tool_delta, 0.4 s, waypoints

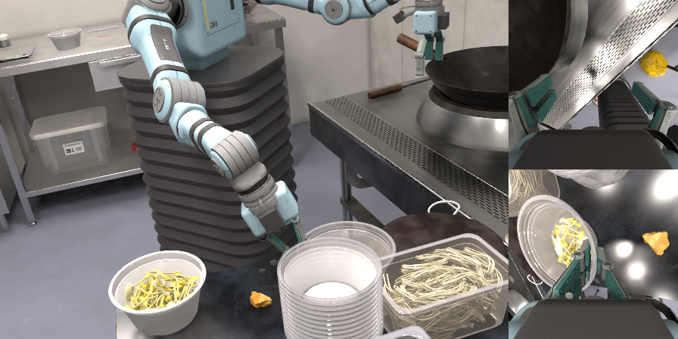R 20 573 766, 41 91 -8, -91 40 -7, 8. L 390 439 1348, 0 100 0, -51 0 -86, 120. Camera 1409, -5 45 89, 99 12 0

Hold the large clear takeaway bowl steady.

R494497487500500500498 L500500500
